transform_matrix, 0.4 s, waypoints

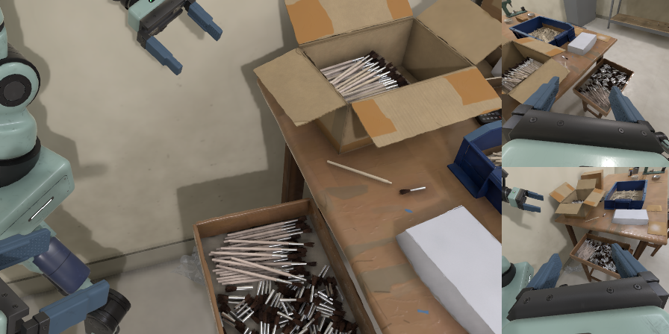R 340 -82 1041, 19 89 -41, 98 -20 1, 94. L 203 386 1003, 87 -10 -48, -21 -96 -19, 94. Camera 656 -250 1518, -32 60 -73, 88 48 0
right matrix: 0.077 0.979 0.188 0.340 0.403 -0.203 0.892 -0.082 0.912 0.007 -0.410 1.041; gripper: 0.094
left matrix: 0.438 -0.211 0.874 0.203 -0.269 -0.958 -0.096 0.386 0.858 -0.193 -0.476 1.003; gripper: 0.094

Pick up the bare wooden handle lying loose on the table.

right matrix: 0.077 0.979 0.187 0.340 0.403 -0.202 0.892 -0.082 0.912 0.007 -0.410 1.041
left matrix: 0.769 -0.302 0.564 0.261 -0.195 -0.950 -0.243 0.419 0.609 0.077 -0.789 0.856
